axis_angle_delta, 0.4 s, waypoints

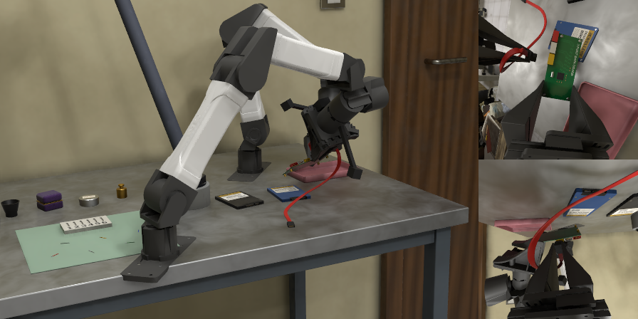R 273 122 89, -58 58 -57, -65 -75 -11, 13. L 254 199 67, 13 -61 -78, -62 57 -55, 49. Camera 544 -1372 457, -28 93 -24, 96 28 -4

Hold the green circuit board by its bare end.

right position: -0.7 0.5 -0.2; rotation: 0.22 -0.05 -0.98 0.1; gripper: 0.3
left position: 0.0 0.0 0.0; gripper: 3.9
